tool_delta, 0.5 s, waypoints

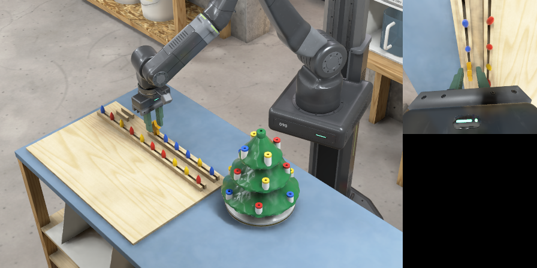R -196 1236 1588, 0 100 0, -75 0 -67, 30. Base. Camera 1298, -3 63 78, 100 4 0

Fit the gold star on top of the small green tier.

R501500505500500500470 B500500500
